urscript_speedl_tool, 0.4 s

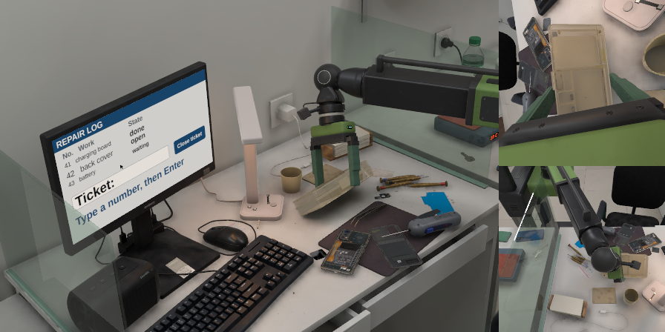R 163 951 1581, 3 86 -52, -66 40 63, 107. Camera 1010, -3 49 87, 100 5 0

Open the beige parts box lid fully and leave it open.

speedl(in_tool([0.003, 0.013, -0.014, 0.17, -0.22, 0.05]), a=5)
rq_move(0)
